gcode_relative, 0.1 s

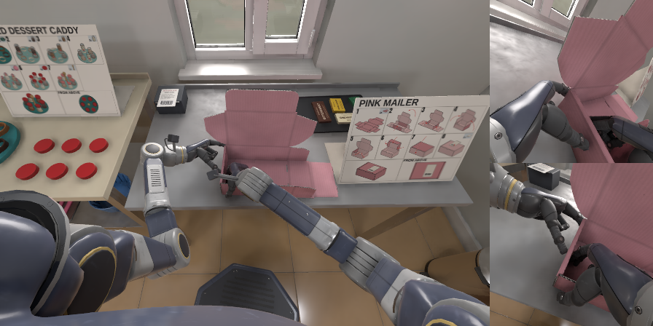R 422 128 784, -11 32 -94, 99 15 -6, 67, tips 17 5 124, 22 89 126, 7 84 125, -10 41 64, -22 39 58. L 504 164 816, -11 -90 -43, -99 8 10, 96, tips 15 12 123, 23 -100 126, 6 -106 126, -10 -41 66, -21 -39 59. Base. Head 10 57. Camera 101 13 1429, 54 10 -83, 18 -98 0

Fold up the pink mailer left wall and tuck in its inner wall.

T1 G91 G1 X0.0 Y0.0 Z0.0 A0.0 B0.0 C0.0 S63.1
T2 G91 G1 X-0.4 Y1.1 Z1.5 A0.0 B1.5 C-0.5 S96.0
T2 M100 (index) -0.4 1.5 1.0
